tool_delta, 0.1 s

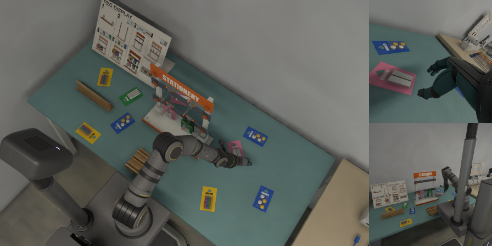R 316 1633 587, 8 97 23, 99 -5 -11, 48, tips 13 9 105, 20 69 106, 6 69 105. Base. Camera 2453, 3 90 43, 100 -4 0

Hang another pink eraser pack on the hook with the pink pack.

R540501511508473475501t500500500i500500500m500500500 B500500500
